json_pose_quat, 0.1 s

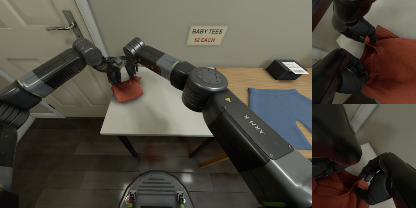R 677 153 820, -1 -1 -100, 88 48 -1, 21, tips 16 28 125, 21 64 125, 4 64 125, -13 64 122, -28 66 109. L 599 222 824, -20 4 -98, -96 20 21, 0, tips 15 -53 119, 19 -61 126, 4 -55 124, -13 -51 122, -28 -53 109. Base. Camera 169 3 1238, 59 1 -81, 1 -100 0
{"right": {"position": [0.677, 0.153, 0.820], "rotation": [0.002, -0.512, -0.859, 0.007], "gripper": 0.021, "thumb": [0.016, 0.028, 0.125], "index": [0.021, 0.064, 0.125], "middle": [0.004, 0.064, 0.125], "ring": [-0.013, 0.064, 0.122], "little": [-0.028, 0.066, 0.109]}, "left": {"position": [0.599, 0.222, 0.824], "rotation": [0.066, 0.627, -0.772, -0.081], "gripper": 0.000, "thumb": [0.015, -0.053, 0.119], "index": [0.019, -0.061, 0.126], "middle": [0.004, -0.055, 0.124], "ring": [-0.013, -0.051, 0.122], "little": [-0.028, -0.053, 0.109]}, "base": [0.000, 0.000, 0.000]}

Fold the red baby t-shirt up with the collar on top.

{"right": {"position": [0.679, 0.154, 0.821], "rotation": [0.002, -0.515, -0.857, 0.002], "gripper": 0.026, "thumb": [0.015, 0.027, 0.124], "index": [0.021, 0.067, 0.125], "middle": [0.004, 0.068, 0.125], "ring": [-0.013, 0.067, 0.122], "little": [-0.028, 0.069, 0.109]}, "left": {"thumb": [0.020, -0.075, 0.104], "index": [0.020, -0.035, 0.115], "middle": [0.005, -0.046, 0.120]}}
